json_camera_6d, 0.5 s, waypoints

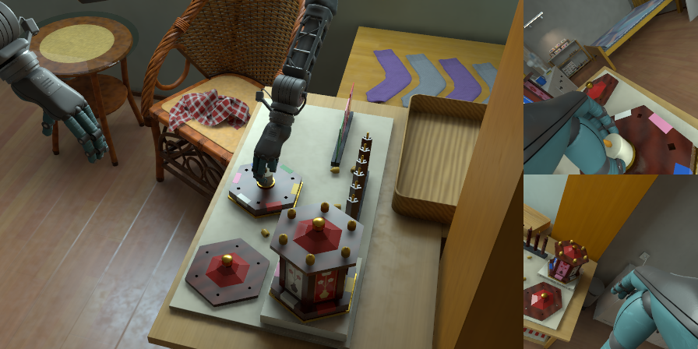R -326 -62 1063, 1 74 68, 90 29 -32, 96, tips 15 -12 123, 21 106 124, 4 106 125, -13 107 122. L 9 -4 1596, -1 78 63, 42 -57 71, 33, tips 15 -21 125, 24 -68 126, 6 -69 126, -10 -42 56. Base. Camera 1165, -1 -73 -68
{"right": {"position": [-0.326, -0.062, 1.063], "rotation": [0.434, -0.611, 0.662, 0.901, 0.290, -0.323], "gripper": 0.096, "thumb": [0.015, -0.012, 0.123], "index": [0.021, 0.106, 0.124], "middle": [0.004, 0.106, 0.125], "ring": [-0.013, 0.107, 0.122]}, "left": {"position": [0.009, -0.004, 1.596], "rotation": [-0.906, -0.272, 0.324, 0.423, -0.566, 0.708], "gripper": 0.033, "thumb": [0.015, -0.021, 0.125], "index": [0.024, -0.068, 0.126], "middle": [0.006, -0.069, 0.126], "ring": [-0.010, -0.042, 0.056]}, "base": [0.000, 0.000, 0.000]}

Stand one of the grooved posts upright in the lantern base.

{"right": {"position": [-0.326, -0.062, 1.063], "rotation": [0.434, -0.611, 0.662, 0.901, 0.290, -0.323], "gripper": 0.096, "thumb": [0.015, -0.012, 0.123], "index": [0.021, 0.106, 0.124], "middle": [0.004, 0.106, 0.125], "ring": [-0.013, 0.107, 0.122]}, "left": {"position": [0.009, -0.004, 1.597], "rotation": [-0.906, -0.272, 0.324, 0.423, -0.566, 0.708], "gripper": 0.055, "thumb": [0.015, -0.012, 0.125], "index": [0.024, -0.082, 0.126], "middle": [0.006, -0.082, 0.126], "ring": [-0.010, -0.041, 0.063]}, "base": [0.000, 0.000, 0.000]}
